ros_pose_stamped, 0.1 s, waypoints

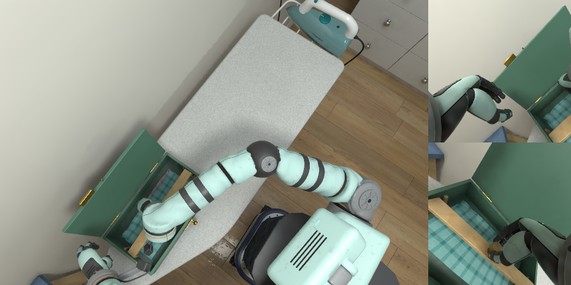R 561 127 967, -21 -4 -98, 98 -5 -21, 17, tips 12 24 104, 18 53 106, 3 54 105. L 578 264 1141, 14 0 -99, -99 0 -14, 24, tips 13 -21 105, 18 -57 106, 4 -58 105. Base. Camera 391 49 1921, 15 -20 -97, -83 -56 -1
right_pose: {position: {x: 0.5607, y: 0.1266, z: 0.9666}, orientation: {x: -0.717, y: -0.688, z: 0.092, w: 0.059}}
right_gripper: {position: 0.0174}
right_thumb: {thumb_x: 0.0119, thumb_y: 0.0236, thumb_z: 0.1043}
right_index: {index_x: 0.0178, index_y: 0.0527, index_z: 0.1057}
right_middle: {middle_x: 0.0030, middle_y: 0.0545, middle_z: 0.1049}
left_pose: {position: {x: 0.5779, y: 0.2638, z: 1.1408}, orientation: {x: -0.704, y: 0.707, z: -0.051, w: 0.048}}
left_gripper: {position: 0.0238}
left_thumb: {thumb_x: 0.0128, thumb_y: -0.0211, thumb_z: 0.1046}
left_index: {index_x: 0.0178, index_y: -0.0573, index_z: 0.1057}
left_middle: {middle_x: 0.0036, middle_y: -0.0576, middle_z: 0.1054}
base: {forward: 0.0000, left: 0.0000, turn_left: 0.000}

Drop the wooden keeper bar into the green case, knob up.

right_pose: {position: {x: 0.5631, y: 0.1253, z: 0.9599}, orientation: {x: -0.716, y: -0.690, z: 0.073, w: 0.073}}
right_gripper: {position: 0.0033}
right_thumb: {thumb_x: 0.0136, thumb_y: 0.0291, thumb_z: 0.1030}
right_index: {index_x: 0.0180, index_y: 0.0487, index_z: 0.1041}
right_middle: {middle_x: 0.0033, middle_y: 0.0532, middle_z: 0.1047}
left_pose: {position: {x: 0.5782, y: 0.2642, z: 1.1406}, orientation: {x: -0.701, y: 0.709, z: -0.055, w: 0.052}}
left_gripper: {position: 0.0242}
left_thumb: {thumb_x: 0.0127, thumb_y: -0.0211, thumb_z: 0.1045}
left_index: {index_x: 0.0178, index_y: -0.0572, index_z: 0.1057}
left_middle: {middle_x: 0.0028, middle_y: -0.0575, middle_z: 0.1054}
base: {forward: 0.0003, left: 0.0009, turn_left: 0.000}
